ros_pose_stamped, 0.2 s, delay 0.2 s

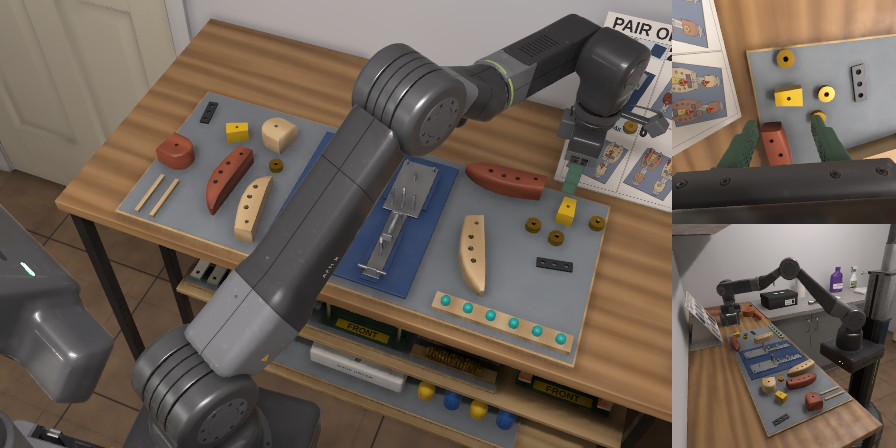R 613 -425 111, 0 0 -100, -99 12 0, 58. Base. Camera -282 -285 993, 60 18 -78, 28 -96 0
pose: {position: {x: 0.6126, y: -0.4254, z: 0.1108}, orientation: {x: -0.664, y: 0.748, z: 0.002, w: 0.001}}
gripper: {position: 0.0581}
base: {forward: 0.0000, left: 0.0000, turn_left: 0.000}

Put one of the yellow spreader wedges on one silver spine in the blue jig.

pose: {position: {x: 0.6107, y: -0.4259, z: 0.1062}, orientation: {x: -0.664, y: 0.748, z: 0.002, w: 0.001}}
